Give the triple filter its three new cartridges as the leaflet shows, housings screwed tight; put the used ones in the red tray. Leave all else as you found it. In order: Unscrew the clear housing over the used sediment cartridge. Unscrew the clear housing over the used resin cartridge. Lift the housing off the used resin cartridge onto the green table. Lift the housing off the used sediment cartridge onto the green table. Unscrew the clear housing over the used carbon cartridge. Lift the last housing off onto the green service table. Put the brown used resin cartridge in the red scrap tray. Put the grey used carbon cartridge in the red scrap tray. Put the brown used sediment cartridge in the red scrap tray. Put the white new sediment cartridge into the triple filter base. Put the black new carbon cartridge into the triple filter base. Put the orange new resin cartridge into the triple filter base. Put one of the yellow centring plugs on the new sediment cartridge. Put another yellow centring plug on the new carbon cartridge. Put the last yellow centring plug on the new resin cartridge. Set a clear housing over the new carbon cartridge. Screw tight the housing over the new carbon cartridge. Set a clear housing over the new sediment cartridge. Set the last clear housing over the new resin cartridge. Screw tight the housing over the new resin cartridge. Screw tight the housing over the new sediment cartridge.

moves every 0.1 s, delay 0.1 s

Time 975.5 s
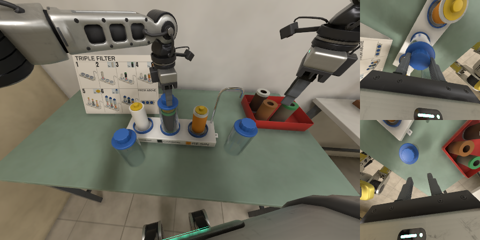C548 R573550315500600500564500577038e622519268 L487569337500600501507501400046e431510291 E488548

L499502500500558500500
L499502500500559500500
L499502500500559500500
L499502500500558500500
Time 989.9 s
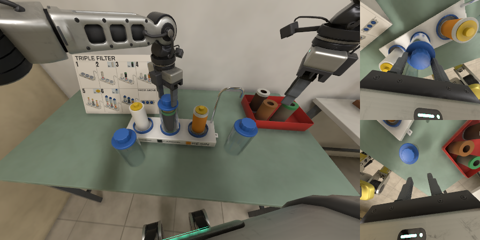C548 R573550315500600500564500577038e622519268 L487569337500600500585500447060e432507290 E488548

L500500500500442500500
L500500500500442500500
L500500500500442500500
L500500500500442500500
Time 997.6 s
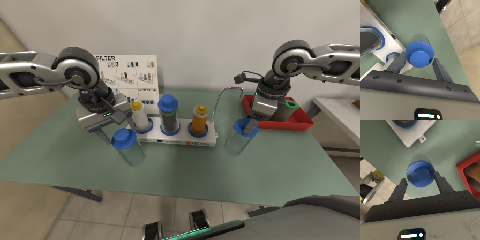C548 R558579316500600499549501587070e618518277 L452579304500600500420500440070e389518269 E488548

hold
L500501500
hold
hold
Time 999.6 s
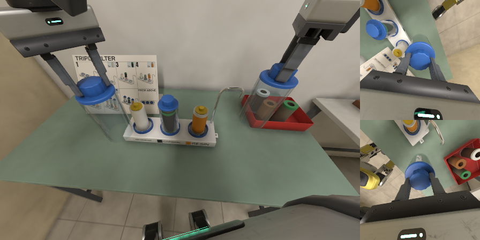C548 R558526316500600499545500589046e612500279 L452533306500600500440500420047e395495266 E488548

R484475507501473500500 L501495513501457500500e508490501
R480487510500464500500e483482509 L501497513501455500500e508490501
R478493511500459500500e483484510 L501497513500455500500e508491501
R477495512500457500500e482485510 L501497513500455500500e509491502
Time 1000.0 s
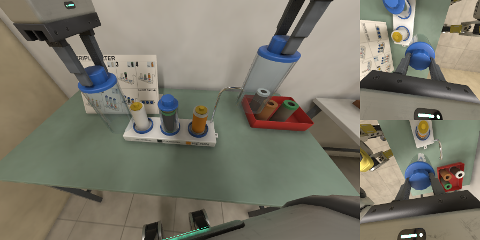C548 R549518320500600500495500600046e604492284 L452531312500600500503500400047e398491266 E488548

R477496512500457500500e481487511 L501497513500455500500e509491502
R477495511500457500500e481491513 L501497513501455500500e510490502
R476495511500456501500e480491512 L501497512501455500500e510490502
R476496511500456501500e480490510 L502497512500455500500e511491502
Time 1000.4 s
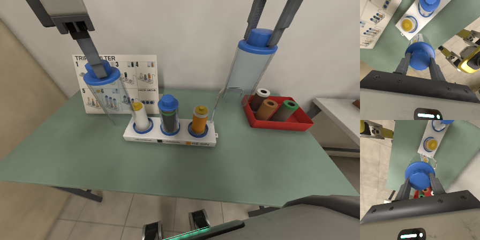C548 R539516325500600500435500576046e596487289 L453530318500600500566500425047e402487267 E488548

R477496511500457500500e479493512 L501496513500455500500e512491503
R477495511501457500500e478494512 L501496513500455500500e512492503
R477495511501457500500e478492509 L501497513500455500500e512492502
R477495511500457500500e477494510 L501497512500455500500
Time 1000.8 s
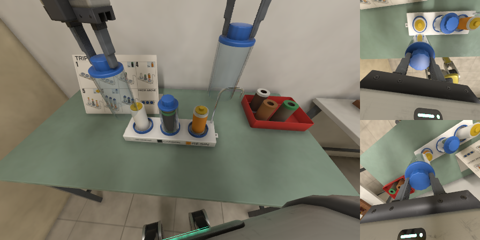C548 R528515330500600500402500520046e586484294 L453529323500600500599500484047e408484268 E488548

R478497511500458500500e478496510 L501496513501455501500
R481508509500465500500e484498507 L501497513500455501500
R486520506500473500500e492504507 L502497513500455500500
R492530503500485500500e501510507 L502496513501455500500
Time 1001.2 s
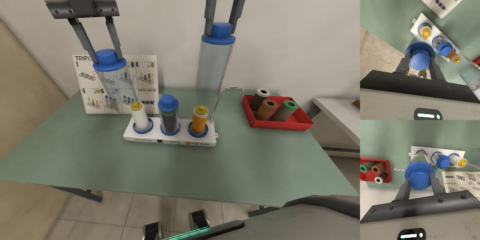C548 R520518334500600500406500467046e579484298 L454528329500600500586500550047e414480270 E488548

R498534501500494500500e507512506 L502496513501455500500
R501524500 L501497512500455500500
R500511500 L501497512500455500500
L501497512500455500500
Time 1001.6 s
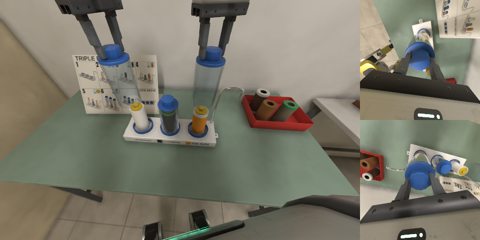C548 R519529335500600500408500462046e581488300 L454527335500600500534500594047e420479271 E488548

R500500500 L501497512500457500500
L501502510500465500500
L501506507500474500500
L500507504500485500500
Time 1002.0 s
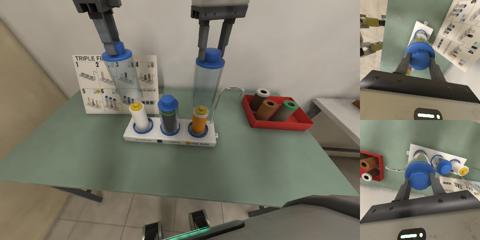C548 R519530335500600500407500462046e581488300 L455528339500600500481500598047e425479274 E488548

L500506501
hold
L500500500500500500500
hold
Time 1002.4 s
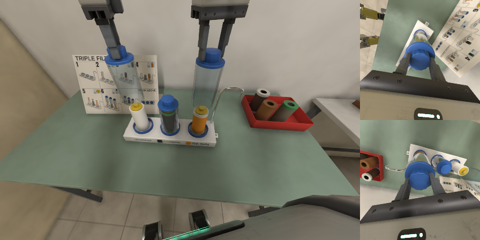C548 R519530335500600500407500462046e581488300 L455529340500600500476500597047e425480274 E488548

hold
R500502500 L500503499
R500508500 L500508499
R500520500501500499500 L499520500
R500532500 L499532500
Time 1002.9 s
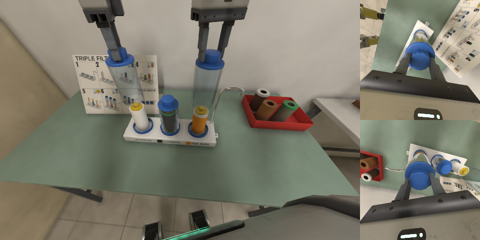C548 R519532335500600500407500462046e582490301 L455532340500600500476500597047e424481274 E488548

R500540500 L500540500e487515506
R500543500e504514505 L500542500
R500543500e503513505 L500543500
R501542499 L500542500
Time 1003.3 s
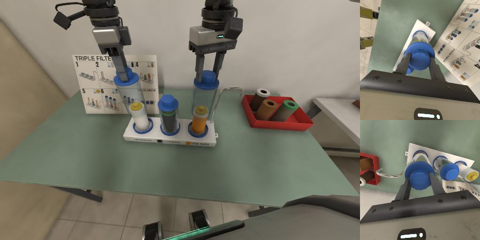C548 R519550335501600501407501462046e584496303 L455550340500600500476500597047e420487277 E488548

R501536499 L500536500
R500528500 L500528499
R500519500 L500519499
R500513499 L500513499
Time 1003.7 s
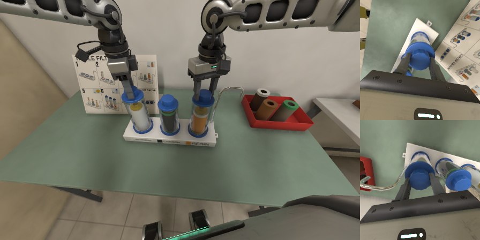C548 R519565335501600501407501462046e584501305 L455565340500600500476500597047e419492280 E488548

R500508500 L500508500
R500504500 L500504500
hold
hold
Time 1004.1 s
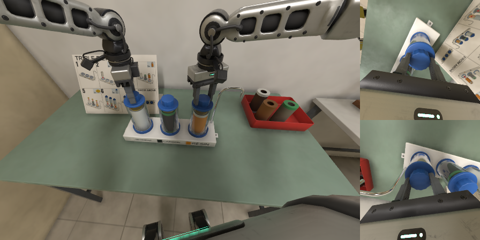C548 R519568335501600501407501462046e584502306 L455568340500600500476500597047e419493281 E488548

R500501499500505500500 L500501500500504500500
R500501499500512500500 L500501500500511500500
R500501499500526500500e498494499 L500501500500526500500
R500501499500540500500 L500501500500541500500
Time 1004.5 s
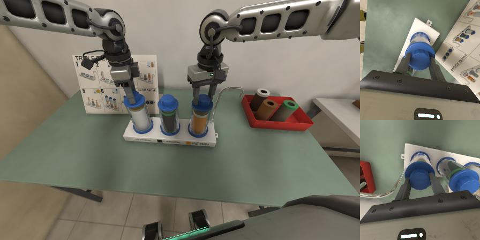C548 R519568335501600501403501475046e584501306 L455568340500600500489500599047e418494281 E488548

R500501499499551500500 L500501500500551500500
R500501499499556500500e497492498 L500501500500556500500
R500501498500558500500 L500501500500558500500
R500501498500558500500 L500501500500558500500
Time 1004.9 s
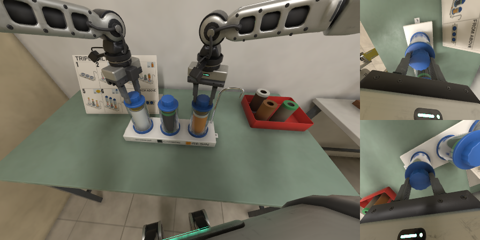C548 R520568335501600500413501550046e582498305 L455568340500600500562500578047e415498282 E488548

R500501498500558500500e497492497 L500501499500558500500
R500501498500558500500 L500501499500558500500
R500501498500558500500e497490496 L500501499499559500500e497507501
R500501498500558500500e499495498 L500501499499559500500
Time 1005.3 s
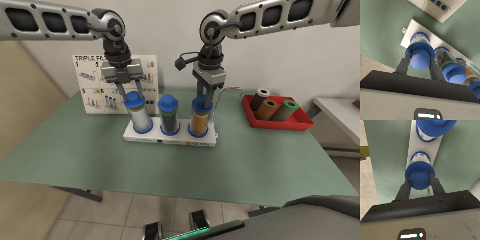C548 R520568335501600499484501599046e581494304 L455568340500600500600500502047e413502282 E488548

R500501498500558500500 L500501499500558500500
R500501498500558500500e501499499 L500501499500558500500
R499501498500558500500e503503500 L499501499500558500500
R499501498500558500500 L499501499500558500500
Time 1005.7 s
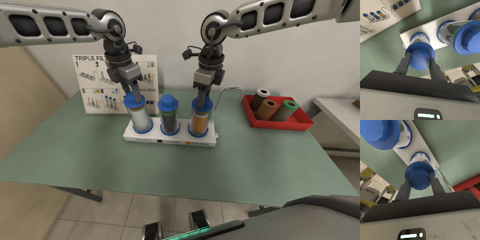C548 R520568335499600499566501575046e582494303 L455568340500600500564500424047e411505283 E488548

R499501498500558500500e502501500 L499501499500558500500
R499501499500558500500 L499501499500558500500
R499501499500558500500e501501500 L499501499500558500500
R499501499500558500500 L499501499500558500500
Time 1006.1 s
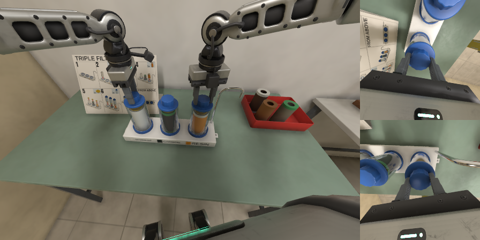C548 R519569335499600500600501497046e582494303 L455569340500600500482500402047e410509283 E488548

R499501499500558500500 L499501499500558500500e499504501
R499501499500557500500e501502501 L499501499500557500500
R499501499500553500500 L499501499500553500500
R500501499500547500500 L499501500500547500500
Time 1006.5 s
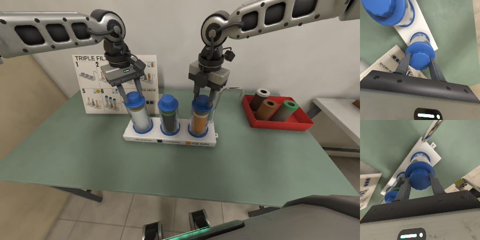C548 R519569335499600501562501422046e581493303 L455569340500600500413500450047e409510283 E488548

R500501499500532500500 L499501500500532500500
R500501499500517500500 L499501500500517500500
R500501499500507500500 L499501500500507500500
hold
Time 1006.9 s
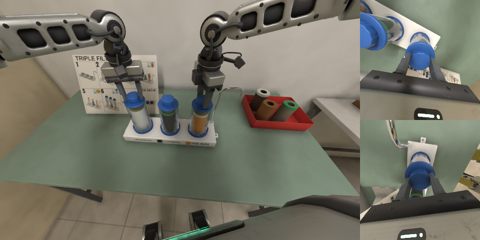C548 R519569335500600501525501403046e580492303 L455569340500600500401500490047e409512284 E488548

hold
R500500499499495500514 L499501500500495500513
R500500499499488500500 L499500500500488500500
R500500499499474500500 L500499500500474500500
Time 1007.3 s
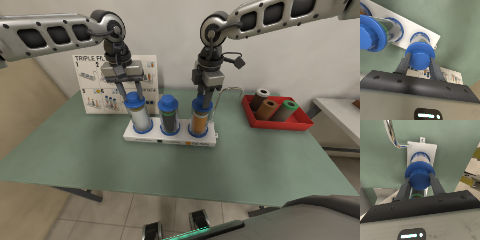C548 R519569335500600501529501404060e581492303 L454569340500600500401500485060e409512284 E488548

R500499500499460500500 L501499500500459500500
R501499501500450500500 L501500500500449500500e502492499
R500500501500444500500 L500500500500444500500
R500500500500442500500e502507502 L500499500500442500500
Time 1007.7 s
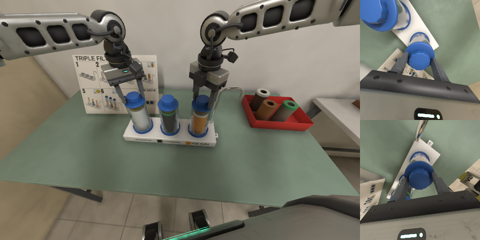C548 R519568335500600500581500441060e583497304 L455569340500600500430500429060e410509283 E488548

R500500500500442500500 L500500500500442500500
R500500500500442500500 L500500500500442500500
R500501500500442500500 L500500500501442500500
R500500500500442500500e503507502 L500500500500442500500e503491499
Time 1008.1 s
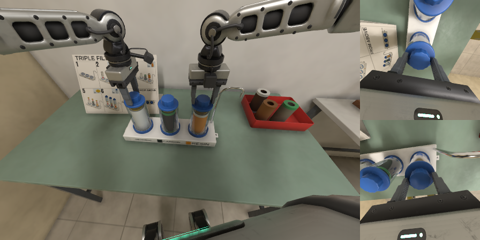C548 R519568335500600500597500525060e584500305 L455568340500600500511500401060e410507283 E488548

R500500499500442500500 L500500500500442500500
R500500500500442500500 L500499500500442500500
R500500500500442500500e502506501 L500500500500443500500
R500500500500442500500 L500500500500442500500
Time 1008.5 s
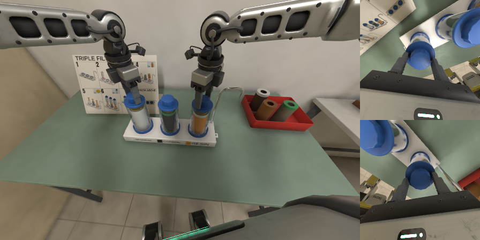C548 R519569335500600500542500591060e585503306 L455569340500600500584500445060e412503282 E488548

R500500500500442500500 L500500500500442500500
R500500500500442500500e502505501 L500500500500442500500e505490499
R500500500500442500500 L500500500500442500500
R500500500500442500500 L500500500500442500500
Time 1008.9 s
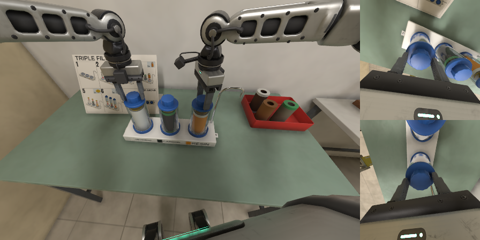C548 R519568335500600500457500590060e585506307 L454569340500600500595500530060e414500282 E488548

R500501500500442500500e501505501 L500500500500442500500
R500500500500442500500 L500500500500442500500
R500500500500443500500 L500500500500443500500
R500500500499447500500 L500500500500447500500e509490499
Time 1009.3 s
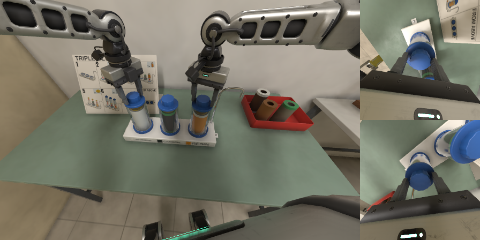C548 R519568335500600500403500524060e586509307 L455569340500600500538500593060e416496281 E488548

R500500501500453500500 L500500500499453500500
R500500500500468500500e500500500 L500500500500468500500
R500500500500483500500 L500500500500483500500
R500500500500493500500 L500500500500493500500
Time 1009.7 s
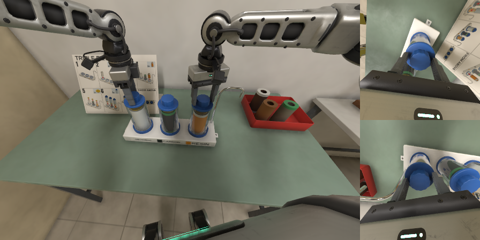C548 R519568335500600500406500466060e586510307 L455568340500600500480500598060e418493281 E488548

hold
hold
hold
R500500500500505500460 L500500500500505500460
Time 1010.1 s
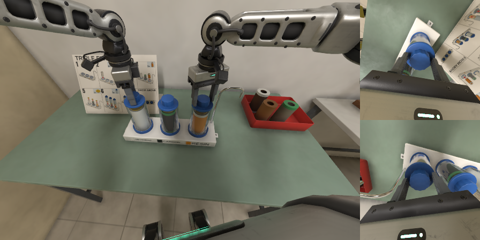C548 R519568335500600500407500462060e586510307 L455568340500600500476500597060e418493281 E488548

R500500500500512500460 L500500500500512500460
R499500500500526500460 L500500500500526500460
R499500500500540500490 L500500500500540500490
R500500500500550500490e499494499 L500500500500550500490
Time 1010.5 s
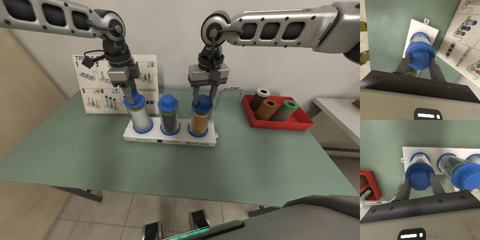C548 R519569335500600500400500499046e586509307 L455568340500600500514500599046e417495281 E488548

R500500500500556500490 L500500499500556500490
R500500500500558500500 L500500499500558500500
R500500500500558500500e498494499 L500500499500558500500
R501500500500558500500 L500500499500558500500
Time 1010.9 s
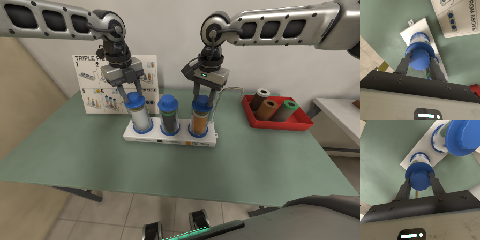C548 R519569335500600500434500576046e586507307 L455569340500600500584500554046e414499282 E488548

R501500499500558500500 L500500499500558500500
R501500499500558500500e499493498 L499500499500558500500e497506501
R501500499500558500500 L499500499500558500500
R501500499500558500500 L499500499500558500500
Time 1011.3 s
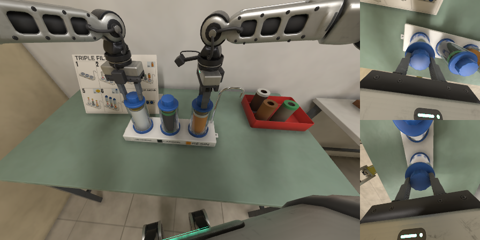C548 R519569335500600500517500599046e585504306 L455568340500600500595500469046e412503282 E488548

R501500498500558500500e499492498 L499500499500558500500
R501500498500558500500 L499500499500558501500
R501500498500558500500 L499500499500558501500
R501500498500558500500e497492498 L499500499500558500500
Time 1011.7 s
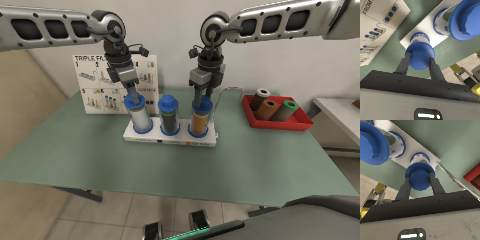C548 R519569335500600500587500550046e584501305 L455569340500600500536500407046e411507283 E488548

R500500497499558500500 L499500499500558500500
R500500497499558500500 L499500499500558500500
R500500497499558500500e497490497 L499500500500558500500e499503500
R500500497500558500500 L499500500500558500500
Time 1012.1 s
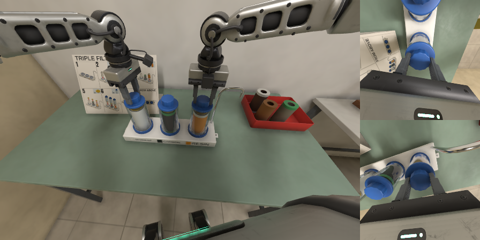C548 R520569335500600500593500464046e583497304 L455569340500600500451500413046e410509283 E488548

R499500497500557500500 L499500500500557500500
R499500498500553501500 L499500500500553500500
R499500498500546501500 L499500500501546500500
R499500498500532501500e497492497 L499500500500532500500
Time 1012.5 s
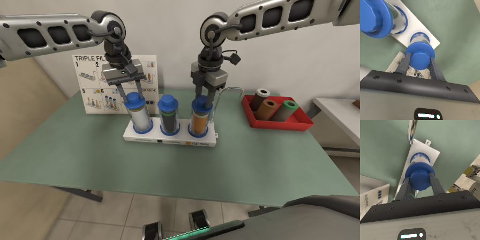C548 R520569335501600500540500408046e581494303 L455569340500600500403500474046e409512284 E488548

R499500498500517501500 L499500500500517500500
R499500498500507501500 L499500500500507500500
hold
hold
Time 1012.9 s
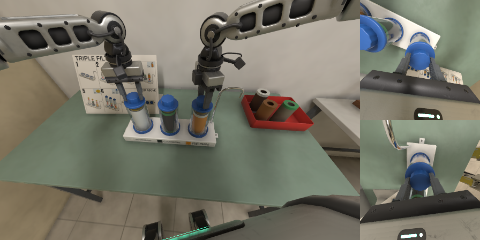C548 R520569335500600500524500403046e580492303 L455569340500600500400500490046e409512284 E488548

R500500500500500500500
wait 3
R499500499500495500514 L499500500500495500514
R499500498500488501500 L499500500500488500500
R499500499500473501500 L500500500500474500500
